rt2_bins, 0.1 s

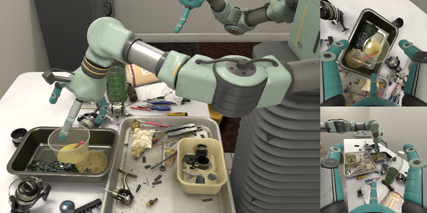R 464 -179 309, 43 90 -7, 81 -42 -41, 142, tips 0 -82 147, 71 41 147, -71 41 147. L 747 212 159, 46 0 -89, 74 -56 38, 126, tips 0 71 146, 61 -35 147, -61 -35 147. Camera 525 812 625, 0 -81 -59, -100 0 0

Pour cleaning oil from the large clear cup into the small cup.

0 128 128 128 128 128 128 0 128 128 128 128 128 128 128 128 128 129 125 127 133 127 118 29 128 128 128 128 128 128 128 128 128
